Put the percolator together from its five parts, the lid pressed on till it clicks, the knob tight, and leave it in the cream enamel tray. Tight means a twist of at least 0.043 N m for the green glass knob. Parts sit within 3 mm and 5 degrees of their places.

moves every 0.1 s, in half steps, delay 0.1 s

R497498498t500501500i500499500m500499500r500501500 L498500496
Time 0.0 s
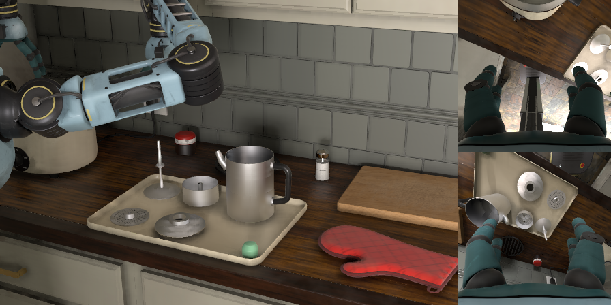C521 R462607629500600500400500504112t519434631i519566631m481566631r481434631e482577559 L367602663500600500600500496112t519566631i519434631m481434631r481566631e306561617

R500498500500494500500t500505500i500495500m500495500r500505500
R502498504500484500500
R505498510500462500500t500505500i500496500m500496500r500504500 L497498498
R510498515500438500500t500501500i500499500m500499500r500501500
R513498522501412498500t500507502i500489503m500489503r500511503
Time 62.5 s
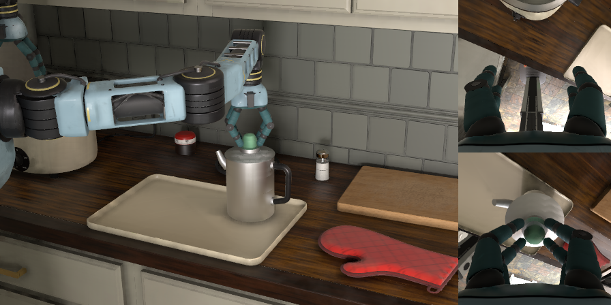C521 R508637633500600500600500507029t519477631i519523631m481522631r481477631e483587559 L367601663500600500600500496112t519566631i519434631m481434631r481566631e306562617

hold
R498498496500502500500t500505500i500495500m500494500r500506500
R498498496500506500500
R497498498500508500500i500495500m500494500r500506500
R497498498500510500500t500505500i500495500m500494500r500506500
R497498498500510500500t500505500i500495500m500494500r500506500
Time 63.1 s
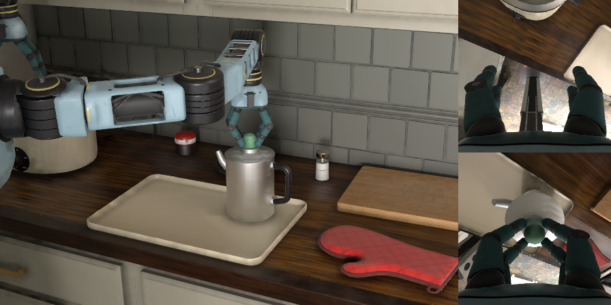C521 R508637632500600500600500504020t519482631i519518631m481517631r481483631e483587559 L367601663500600500600500496112t519566631i519434631m481434631r481566631e306562617

R498498499500512500500i500495500m500499499r500501499
R498498499500520500500t500501499i500497499m500496498r500504498
R498498499500534500500t500504498i500493497m500491496r500509496
R497498498501556498500t500505498i500491496m500488496r500512496
R497498498501578498500m500489496
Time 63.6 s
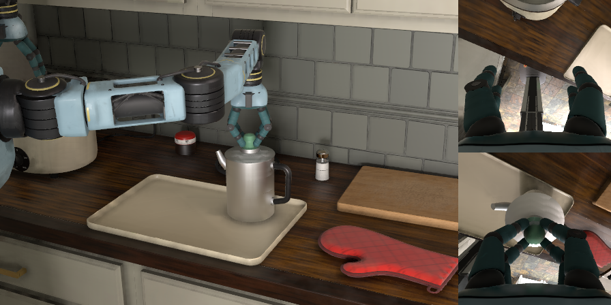C521 R508637633499600500599501489014t519485631i519515631m481515631r481484631e483587560 L367601663500600500600500496112t519566631i519434631m481434631r481566631e306562617

R497498498500600500500t500505498
R497498498500616500500t500506498i500491497m500489496r500512496
R497498498500624500500i500489496m500488496r500514495
R497498498500628500500t499507498m500487495
R499498497500630500500
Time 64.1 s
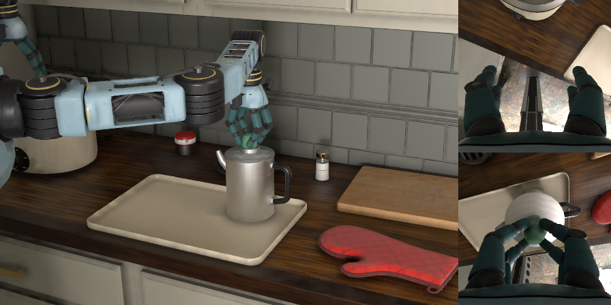C521 R508637633500600500565500424012t519486630i519515631m481514631r481486631e483587559 L367601663500600500600500496112t519566631i519434631m481434631r481566631e306562617

R499498497500630500500
R498498499500630500500
R497498498500632500500
R497498498498632499500
R498498496498630499500
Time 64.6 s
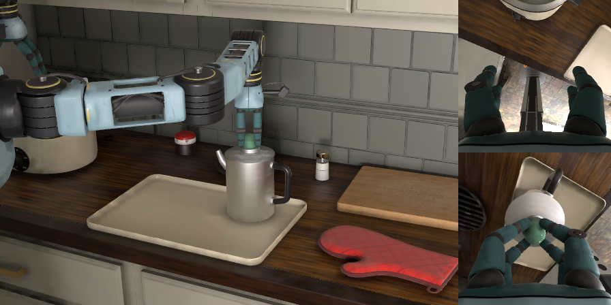C521 R508637633500600500478500402012t519486630i519514631m481514631r481486631e483588559 L367601663500600500600500496112t519566631i519434631m481434631r481566631e306562617

R498498496500630500500
R498498496500630500500
R498498496500630500500
R498498496500630500500
R498500496500632500500
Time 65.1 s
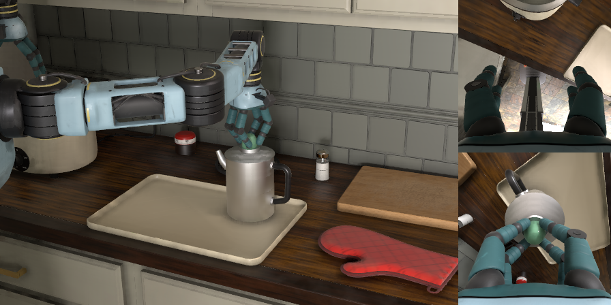C521 R508637633500600500409500459012t519486630i519514631m481514631r481486631e483588559 L367601663500600500600500496112t519566631i519434631m481434631r481566631e306562617

R497500498500632500500
R497500498500630500500e499494506 Le509502501
R498500496500628500500
R499500497500620500500
R499500497500608500500
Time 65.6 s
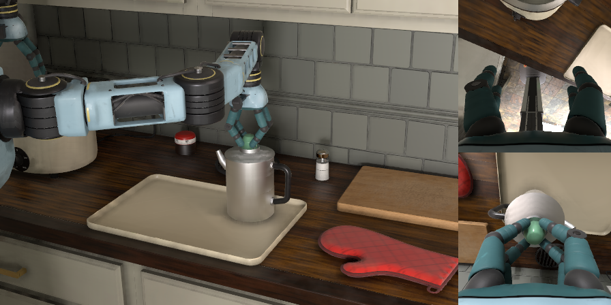C521 R508637633500600500412500548012t519486630i519514631m481514631r481486631e483587559 L367601663500600500600500496112t519566631i519434631m481434631r481566631e307562617

R498500496500592500500
R499500497500576500500
R499500497500560500500
R499500497500546500500
R498500496500536500500
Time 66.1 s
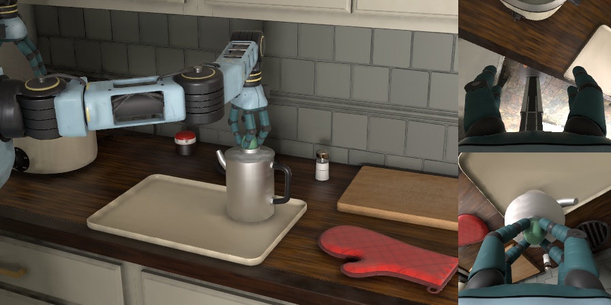C521 R508637633500600499454501589012t519486630i519514631m481514631r481486631e483587560 L367601663500600500600500496112t519566631i519434631m481434631r481566631e307562617

R497500498502528501500
R497498498502518501500
R497498498500510500500
hold
hold
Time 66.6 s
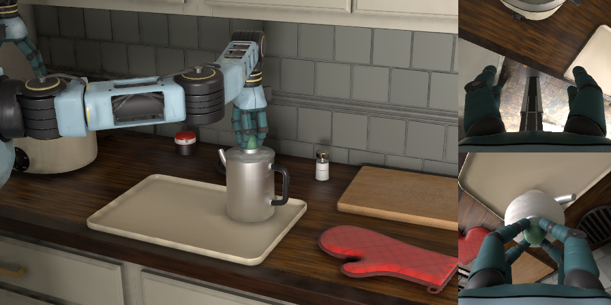C521 R508637632500600500468500595012t519486631i519514631m481514631r481486631e483587560 L367601663500600500600500496112t519566631i519434631m481434631r481566631e307562617

hold
Rt500505498i500491497m500490497r500509497
R498494499t500502499i500497499m500497499r500503499
R498480499t500499500i500501500m500501500r500499500
R497464498t500497500i500503500m500503500r500497500
R494444491500498500500t500495500i500505500m500505500r500495500
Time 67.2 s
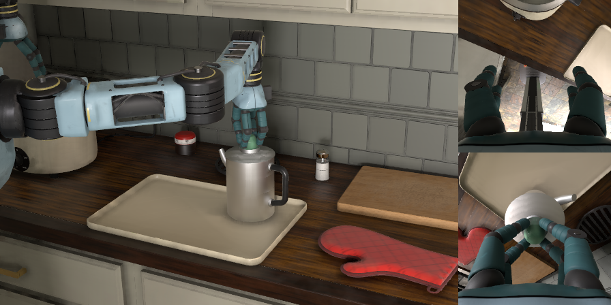C521 R508636633500600499469501595015t519485631i519516631m481516631r481484631e483587560 L367602663500600500600500496112t519566631i519434631m481434631r481566631e306562617

R490434482500492500500t500483500i500517499m500517499r500483499
R480434460500482500500t500474500i500526500m500526500r500473500
R471436436500472500500r500477500
R461442411500464500500
R455446396500460500500
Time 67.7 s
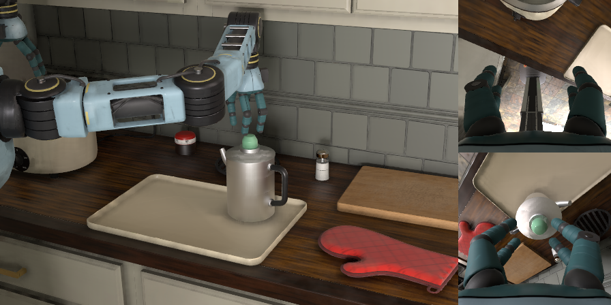C521 R505624626500600500459500591063t519460631i519539631m481539632r481461632e484587552 L367601663500600500600500496112t519566631i519434631m481434631r481566631e307562617

R454460395499460502500
R456476406499460502500e491522427
R465490427497466501500
R474496449497472501500
R484498469496482502500
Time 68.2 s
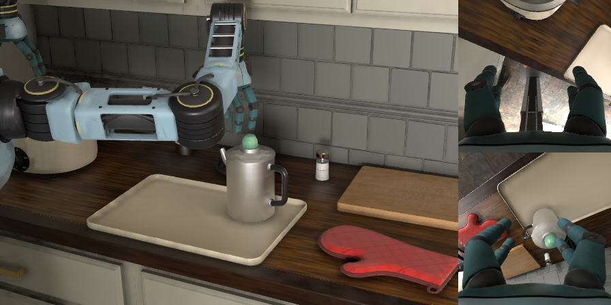C521 R497617608501600501436500577069t519457631i519543631m481543631r481457631e483591536 L367601662500600500600500496112t519566631i519434631m481434631r481566631e307562617

hold
R495500492499496502500
hold
hold
hold
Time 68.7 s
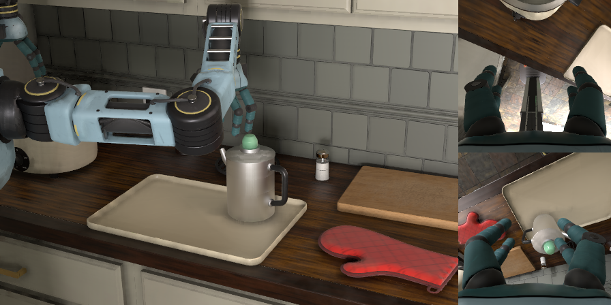C521 R496618605500600500432500573069t519457631i519543631m481543631r481457631e482591535 L367601663500600500600500496112t519566631i519434631m481434631r481566631e307562617

hold
hold
hold
hold
hold
